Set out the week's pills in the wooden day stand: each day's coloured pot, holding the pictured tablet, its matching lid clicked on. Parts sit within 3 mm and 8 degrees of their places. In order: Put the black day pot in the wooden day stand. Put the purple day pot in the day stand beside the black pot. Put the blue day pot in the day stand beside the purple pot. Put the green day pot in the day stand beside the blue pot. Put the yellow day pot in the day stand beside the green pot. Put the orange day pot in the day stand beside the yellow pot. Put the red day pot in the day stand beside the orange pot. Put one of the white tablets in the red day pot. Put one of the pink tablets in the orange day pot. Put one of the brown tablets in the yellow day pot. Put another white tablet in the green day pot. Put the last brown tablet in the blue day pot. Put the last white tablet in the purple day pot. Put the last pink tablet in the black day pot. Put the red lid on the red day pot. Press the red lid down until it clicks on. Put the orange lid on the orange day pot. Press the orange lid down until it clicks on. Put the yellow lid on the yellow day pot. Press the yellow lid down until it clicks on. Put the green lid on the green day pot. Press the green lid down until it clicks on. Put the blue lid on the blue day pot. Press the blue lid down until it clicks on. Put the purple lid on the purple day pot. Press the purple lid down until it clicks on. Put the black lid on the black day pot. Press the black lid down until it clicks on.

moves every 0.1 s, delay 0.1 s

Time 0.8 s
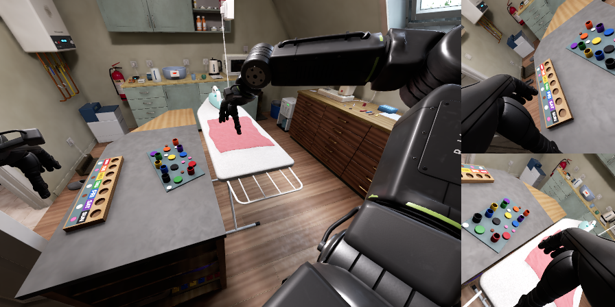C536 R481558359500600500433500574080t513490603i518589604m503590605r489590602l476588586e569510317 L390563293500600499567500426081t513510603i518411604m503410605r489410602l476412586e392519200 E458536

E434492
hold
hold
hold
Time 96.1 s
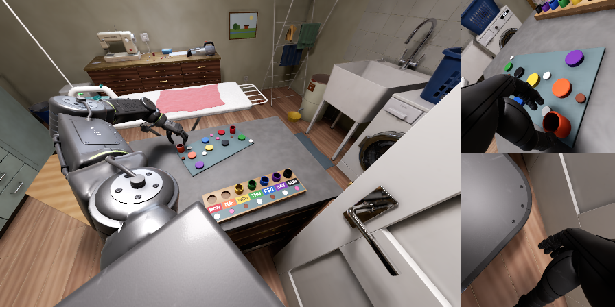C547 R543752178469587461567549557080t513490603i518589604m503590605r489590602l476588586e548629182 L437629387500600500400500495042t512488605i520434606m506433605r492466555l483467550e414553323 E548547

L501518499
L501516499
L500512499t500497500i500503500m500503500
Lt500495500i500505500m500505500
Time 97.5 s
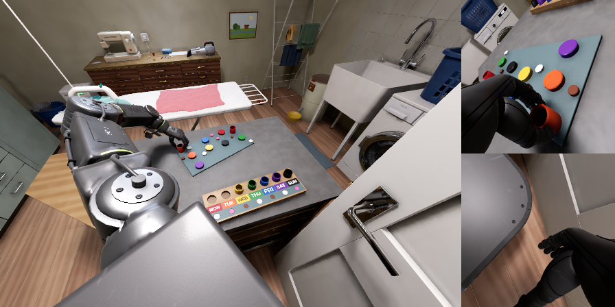C547 R543752178469587461567549557080t513490603i518589604m503590605r489590602l476588586e548629181 L437635387500600500400500494027t512481604i520441605m505441605r492466552l482467547e416554325 E548547

L507478491500504500500m500506499r500500498l500500498
L515472483500507500500r500500498
L524471473500510500500t501487497i499508499r500500498l500499498
L532475464500514499500t501484496m500506498r500500498
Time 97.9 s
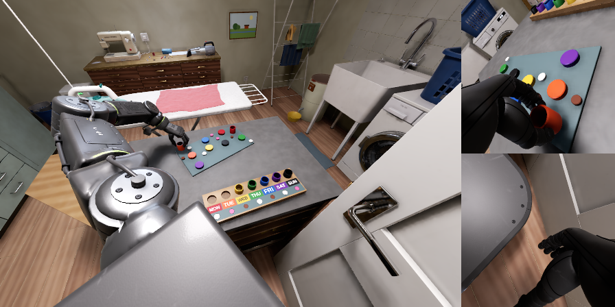C547 R543752178469587461567549557080t513490603i518589604m503590605r489590602l476588586e548629181 L441628384500600500400500500028t512482604i520442605m505441605r492466550l482467545e411551320 E548547

L538483457500516499500t502483496i499509498m500507498r500499498l500499498
L542491454500518499500t502481495i499511497m500508497
L544496452500519500500e492497489
L544498451499520500500r499499499
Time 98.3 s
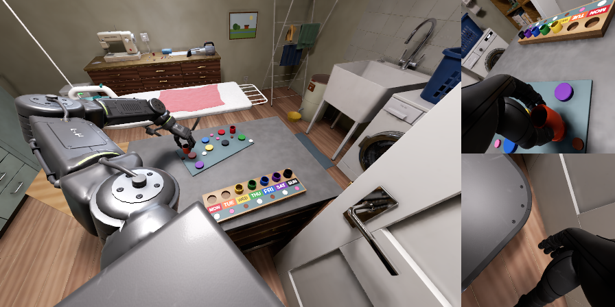C547 R543752178469587461567549557080t513490603i518589604m503590605r489590602l476588586e548629182 L453623370500600501402499519027t512482604i520442606m505442605r492466548l482465543e407547315 E548547

L544499451499520499500
L544499450499521499500
L544500450499521499500
L544500450499520499500
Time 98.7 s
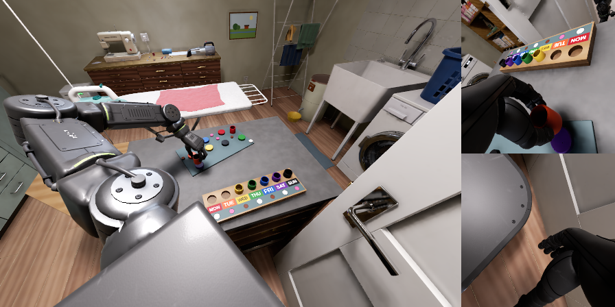C547 R543752178469587461567549557080t513490603i518589604m503590605r489590602l476588586e548629182 L469623353500600501409499543027t512482604i521442606m505442605r491465547l482465543e407547314 E548547

L544500451499519499500
L543500451499518500500
L542500452499517500500
L539499456499514500500
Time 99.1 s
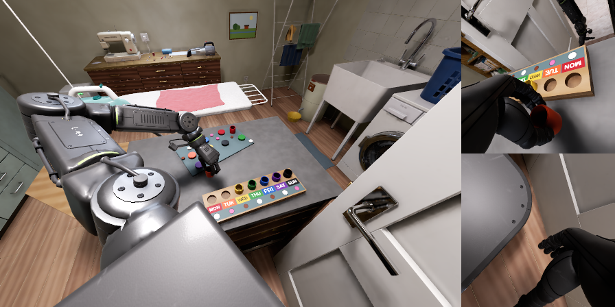C547 R543752178469587461567549557080t513490603i518589604m503590605r489590602l476588586e547629182 L484623337499600501421499562027t512482604i521442606m505442605r491465547l482465543e411548320 E548547

L533499462499511499500
L526499471500508499500
L517500480500505499500
L510500488t502487497i498508498m500505498r500499499
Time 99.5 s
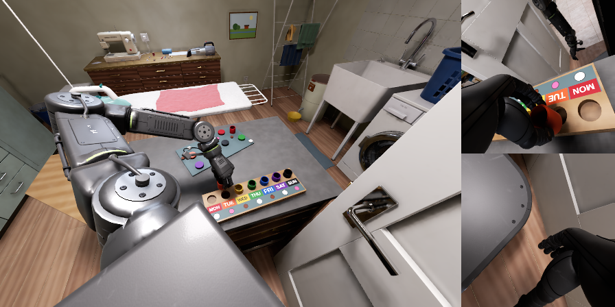C547 R543752178469587461567549557080t513490603i518589604m503590605r489590602l476588586e547629182 L495623324500600501431499572027t512482604i521442606m505442605r491465547l482465543e415551325 E548547

L505500493499501500500
L502499497
Lt502486497m500505499
hold
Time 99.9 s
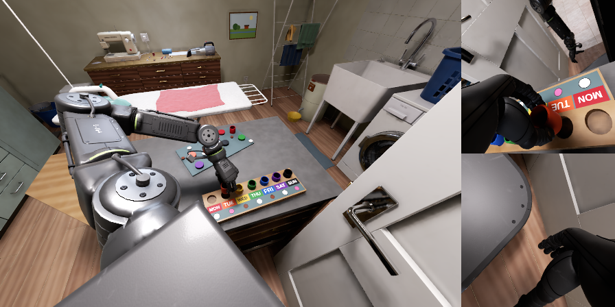C547 R543752178469587461567549557080t513490603i518589604m503590605r489590602l476588586e547629182 L496623322500600500431500573028t513482604i520442606m505442605r491464547l482465543e416552326 E548547

hold
L500506499
L499513498
L499519498
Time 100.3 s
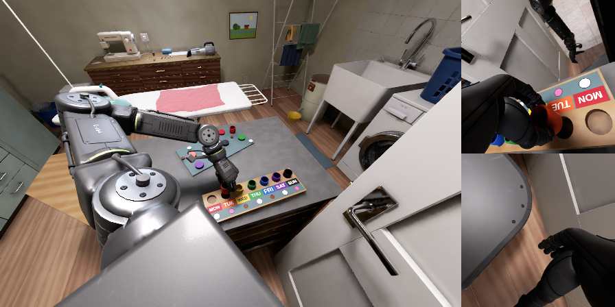C547 R543752178469587461567549557080t513490603i518589604m503590605r489590602l476588586e547629182 L496624322500600500431500573028t513482604i520442606m506442605r491464547l482465543e416552326 E548547

L499520499
L500519499
L500516499
L500513499
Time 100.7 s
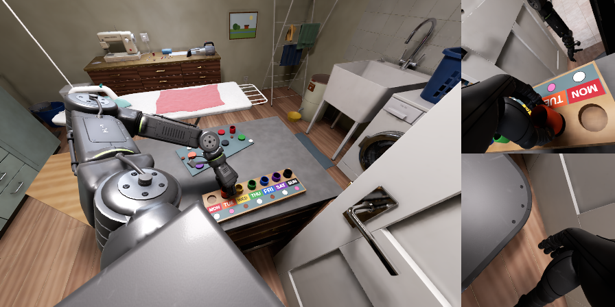C547 R543752178469587461567549557080t513490603i518589604m503590605r489590602l476588586e547629182 L496631322500600500431500573028t513482604i520442606m506442605r491464547l482465543e418554328 E548547

L500511499
Lt500486497
hold
hold
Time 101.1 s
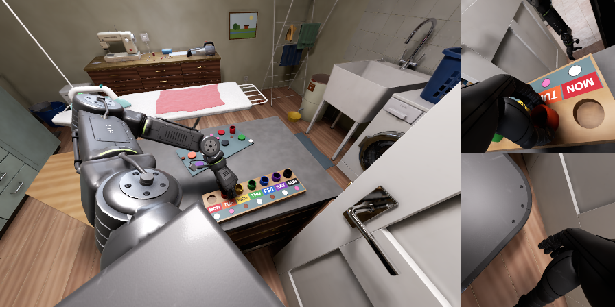C547 R543752178469587461567549557080t513490603i518589604m503590605r489590602l476588586e547629182 L496634322500600500431500573028t513482604i520442606m506442605r491464547l482465543e419554329 E548547

Lt501490498i500506499m500504499
Lt501497500i500502500m500501500
Lt500501500i500499500m500499500
L500499499t500501500i499499500m500499500
Lt500501500i499498500m500498500
Lt500502500i500498500m500497500
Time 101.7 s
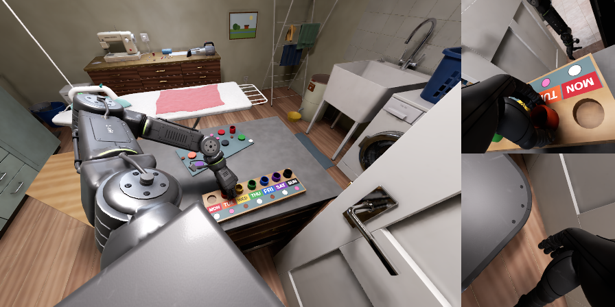C547 R543752178469587461567549557080t513490603i518589604m503590605r489590602l476588586e547629182 L496634322500600500431500573031t512484604i520440606m506440605r491464547l482465543e419554329 E548547

Lt500503500i500497500m500497500
Lt500502500i500497500r500501501l500500501
Lt501500500l500501503
Lt500499500m500499500r500500504
